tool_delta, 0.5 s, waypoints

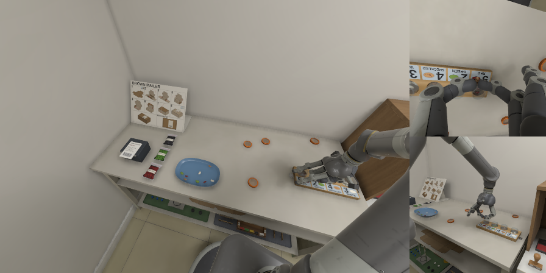R 539 665 334, -13 99 2, -98 -13 16, 1, tips 0 -14 158, 30 101 174, 0 10 160, -30 102 173. Base. Camera 764, 0 73 68, 100 0 0

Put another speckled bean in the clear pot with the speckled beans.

R442396497498501492499t500503498i500507496m500498499r500507496 B500500500
